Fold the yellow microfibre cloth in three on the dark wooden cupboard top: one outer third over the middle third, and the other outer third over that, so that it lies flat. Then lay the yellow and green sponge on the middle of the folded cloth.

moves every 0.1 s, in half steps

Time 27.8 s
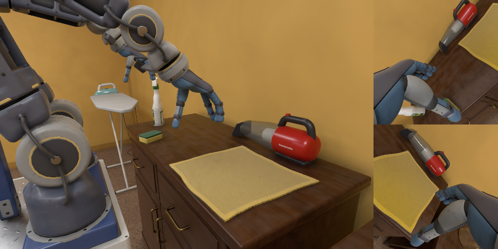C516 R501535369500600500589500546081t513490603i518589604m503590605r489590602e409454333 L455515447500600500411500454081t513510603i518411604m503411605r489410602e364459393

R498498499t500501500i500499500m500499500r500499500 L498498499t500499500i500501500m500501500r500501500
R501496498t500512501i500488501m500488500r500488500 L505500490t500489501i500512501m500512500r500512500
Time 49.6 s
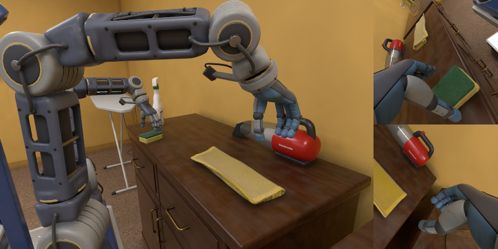C516 R538539354500600500589499546040t513513605i518566606m503566605r490566602e436501348 L450575494500600500429500570081t513511603i517411604m503410605r489410602e369527466

hold
hold
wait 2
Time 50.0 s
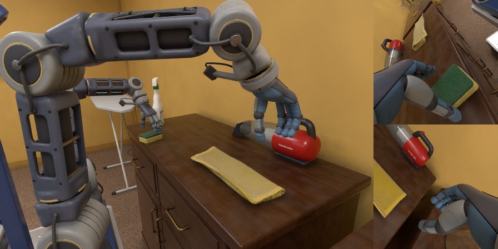C516 R538539354500600500589499546040t513513605i518566606m503566605r490566602e436501348 L450576494500600500429500570081t513511603i517411604m503410605r489410602e369528466

hold
L499498496
hold
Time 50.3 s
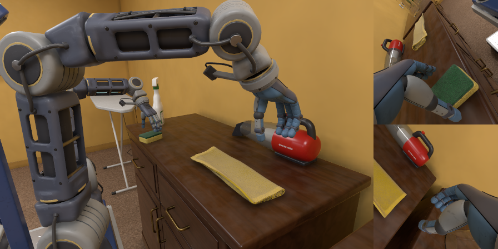C516 R538539354500600500589499546040t513513605i518566606m503566605r490566602e436501348 L450575494501600500429500570081t513511603i517411604m503410605r489410602e369527466

hold
hold
R491510519499500502500
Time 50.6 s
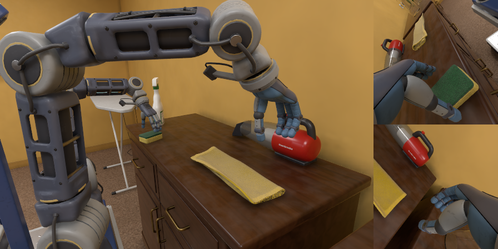C516 R538539354500600500589499546040t513513605i518566606m503566605r490566602e436501348 L450575494501600500429500570081t513511603i517411604m503410605r489410602e369527466

R482522543497500505500
R472534567496500507500
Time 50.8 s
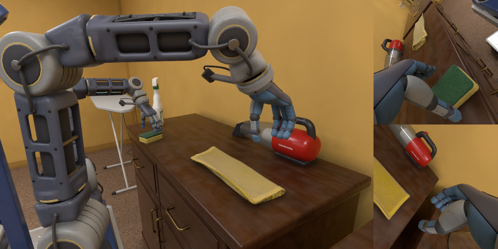C516 R536542358498600499589502546040t513513605i518566606m503566605r490566602e435501348 L450575494501600500429500570081t513511603i517411604m503410605r489410602e369527466

R468540582495500510500
R466546589495502512500
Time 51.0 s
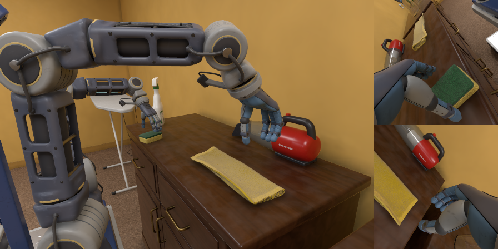C516 R534545364496600498589504545040t513513605i518566606m503566605r490566602e433501349 L450575494501600500429500570081t513511603i517411604m503410605r489410602e369527466

R464546590495502510500
R464548590495502510500
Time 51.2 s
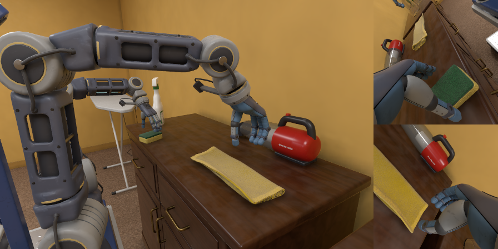C516 R529552377491599495589510544040t513513605i518566606m503566605r490566602e432501350 L450576494500600500429500570081t513511603i517411604m503410605r489410602e369527466

R465548592495500510500
R466550589495500512500
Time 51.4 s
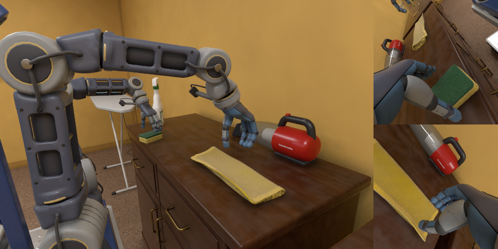C516 R526557386487599493589515544040t513513605i518566606m503566605r490566602e433501351 L450576494501600500429500570081t513511603i517411604m503410605r489410602e369527466

R467552587495502512500
R470560580497502509500
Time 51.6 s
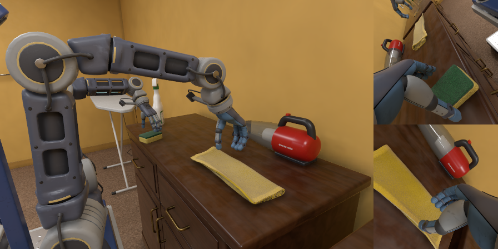C516 R522563396483598491588520543040t513513605i518566606m503566605r490566602e436501352 L450576494501600500429500570081t513511603i517411604m503410605r489410602e369527466

R474564573496500507500
R484564551497500505500
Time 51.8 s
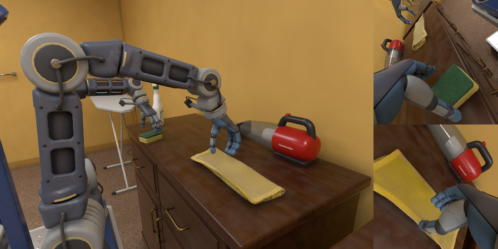C516 R519570404480597490588523543040t513513605i518566606m503566605r490566602e439501354 L450576494501600500429500570081t513511603i517411604m503410605r489410602e369527466

R493562531499500504500
R498550515
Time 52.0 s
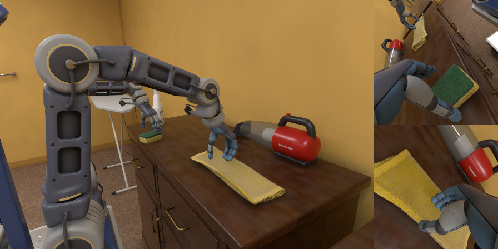C516 R519575407479597489587524542040t513513605i518566606m503566605r490566602e442501356 L450576494501600500429500570081t513511603i517411604m503410605r489410602e369527466

R502534506
R505518503
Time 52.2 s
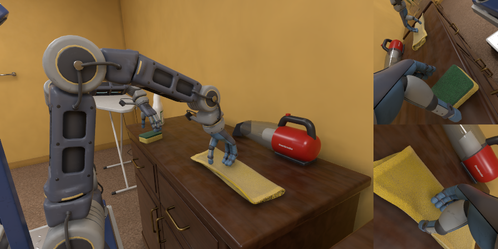C516 R519581409478597489587525542040t513513605i518566606m503566605r490566602e444502357 L450576494501600500429500570081t513511603i517411604m503410605r489410602e369527466

R509504503
R512498505
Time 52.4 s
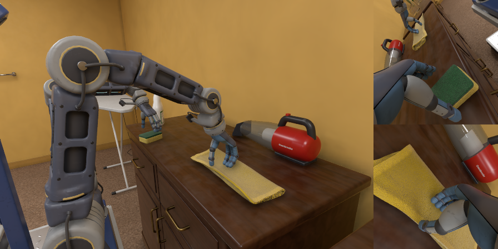C516 R520582409478597489587525543040t513513605i518566606m503566605r490566602e446502357 L450576494501600500429500570081t513511603i517411604m503410605r489410602e369527466

R512498505
R512498505
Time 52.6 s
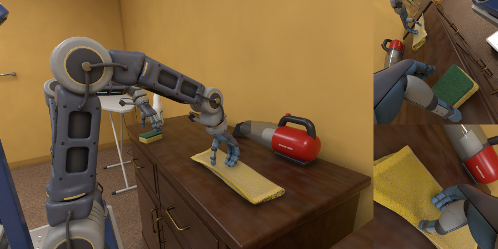C516 R521582410478597489587525543040t513513605i518566606m503566605r490566602e447502358 L450576494501600500429500570081t513511603i517411604m503410605r489410602e369527466

R509496503
R504498501
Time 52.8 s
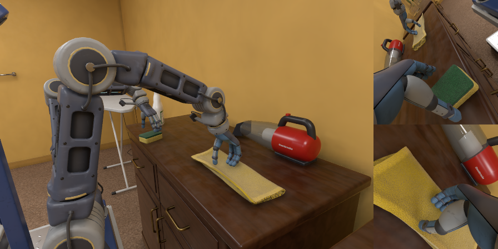C516 R522582411478597489587525543040t513513605i518566606m503566605r490566602e448503358 L450576494501600500429500570081t513511603i517411604m503410605r489410602e369527466

hold
R500498500
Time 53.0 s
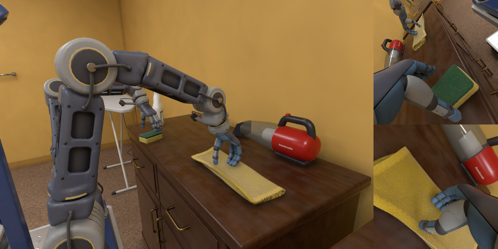C516 R523582411478597489587525543040t513513605i518566606m503566605r490566602e449503358 L450575494501600500429500570081t513511603i517411604m503410605r489410602e369527466

hold
hold
R499502498
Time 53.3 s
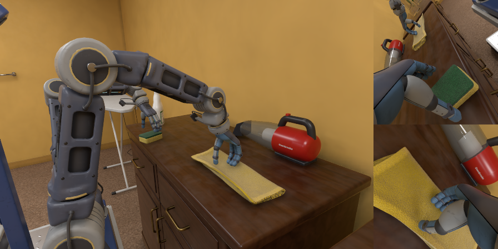C516 R523582411478597489587525543040t513513605i518566606m503566605r490566602e449503358 L450575494501600500429500570081t513511603i517411604m503410605r489410602e369527466

R499504498
R504504501
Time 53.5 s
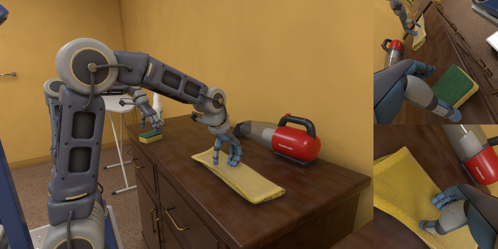C516 R523582411478597489587525543040t513513605i518566606m503566605r490566602e449503358 L450576494501600500429500570081t513511603i517411604m503410605r489410602e369527466

R507500504
R510498505
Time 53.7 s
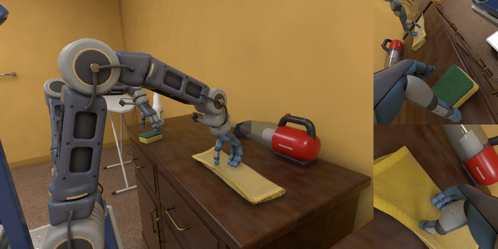C516 R524583411478597489587525543040t513513605i518566606m503566605r490566602e450503359 L450576494501600500429500570081t513511603i517411604m503410605r489410602e369527466

R512498505
hold
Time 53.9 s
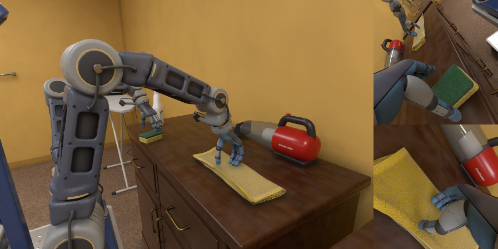C516 R525582412478597489587525543040t513513605i518566606m503566605r490566602e451503359 L450576494501600500429500570081t513511603i517411604m503410605r489410602e369527466

hold
hold
R500498500
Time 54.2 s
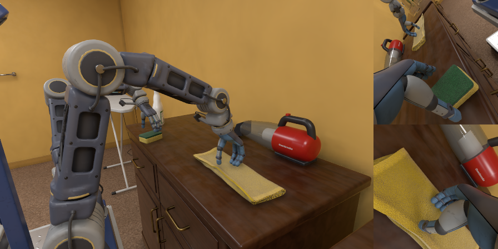C516 R526583412478597489587525543040t513513605i518566606m503565605r490566602e452503359 L450575494501600500429500570081t513511603i517411604m503410605r489410602e369527466

hold
R504498501
